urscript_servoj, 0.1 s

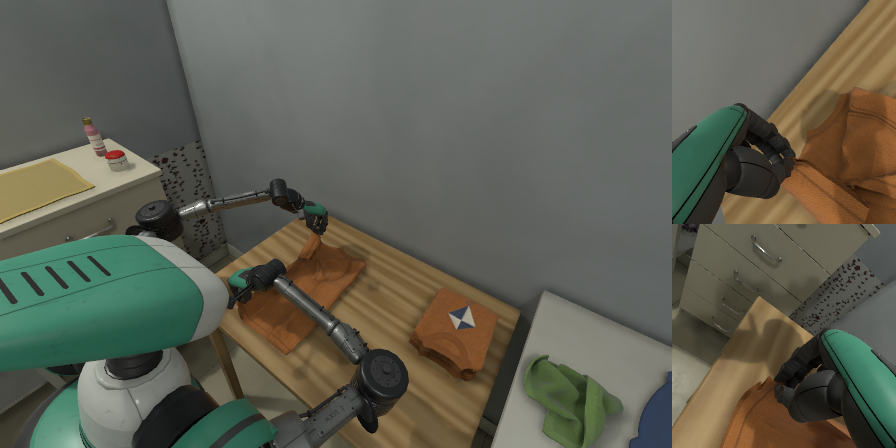R joints 96 22 -80 113 82 -57 2, 387 146 66, -1 10 -100, 3 99 10, 0, tips 13 45 122, 18 57 125, 4 56 124, -13 52 122, -27 54 110. L joints 109 39 -84 79 75 -60 25, 707 140 117, 5 -3 -100, -94 33 -6, 0, tips 14 -48 121, 20 -58 126, 4 -55 125, -13 -51 122, -28 -53 110. Torso joints 127. Base. Camera 88 -400 812, 62 47 -63, 62 -79 3
servoj([1.6730, 0.3760, -1.3993, 1.9694, 1.4353, -0.9894, 0.0318]) # right
rq_move(255) # right
set_thumb([0.013, 0.045, 0.122]) # right
set_index([0.018, 0.057, 0.125]) # right
set_middle([0.004, 0.056, 0.124]) # right
set_ring([-0.013, 0.052, 0.122]) # right
set_little([-0.027, 0.054, 0.110]) # right
servoj([1.9027, 0.6818, -1.4673, 1.3867, 1.3114, -1.0479, 0.4328]) # left
rq_move(255) # left
set_thumb([0.014, -0.048, 0.121]) # left
set_index([0.020, -0.058, 0.126]) # left
set_middle([0.004, -0.055, 0.125]) # left
set_ring([-0.013, -0.051, 0.122]) # left
set_little([-0.028, -0.053, 0.110]) # left
set_torso([0.127])
set_base([0.000, 0.000, 0.0000])

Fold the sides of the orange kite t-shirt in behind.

servoj([1.6636, 0.4103, -1.3831, 1.9956, 1.4476, -0.9805, 0.0180]) # right
set_thumb([0.020, 0.073, 0.106]) # right
set_index([0.020, 0.039, 0.117]) # right
set_middle([0.004, 0.048, 0.121]) # right
set_ring([-0.013, 0.053, 0.122]) # right
servoj([1.9043, 0.6643, -1.4510, 1.3937, 1.3279, -1.0485, 0.4003]) # left
set_thumb([0.019, -0.071, 0.107]) # left
set_index([0.020, -0.037, 0.116]) # left
set_middle([0.004, -0.047, 0.121]) # left
